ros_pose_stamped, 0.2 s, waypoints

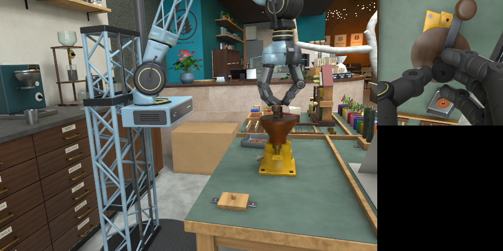R 571 -188 226, -4 -1 -100, -99 -16 4, 26, tips 0 -22 174, 30 10 174, 0 28 179, -30 11 174. Camera 543 -1110 349, -28 94 -21, 96 27 -6
pose: {position: {x: 0.5713, y: -0.1883, z: 0.2259}, orientation: {x: 0.763, y: -0.647, z: -0.012, w: 0.016}}
gripper: {position: 0.0264}
thumb: {thumb_x: 0.0000, thumb_y: -0.0218, thumb_z: 0.1740}
index: {index_x: 0.0303, index_y: 0.0102, index_z: 0.1739}
middle: {middle_x: 0.0000, middle_y: 0.0279, middle_z: 0.1787}
ring: {ring_x: -0.0303, ring_y: 0.0106, ring_z: 0.1740}

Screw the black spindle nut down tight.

pose: {position: {x: 0.5689, y: -0.1925, z: 0.2257}, orientation: {x: 0.758, y: -0.652, z: -0.012, w: 0.017}}
gripper: {position: 0.0115}
thumb: {thumb_x: 0.0000, thumb_y: -0.0094, thumb_z: 0.1696}
index: {index_x: 0.0303, index_y: 0.0112, index_z: 0.1740}
middle: {middle_x: 0.0000, middle_y: 0.0123, middle_z: 0.1742}
ring: {ring_x: -0.0303, ring_y: 0.0107, ring_z: 0.1737}
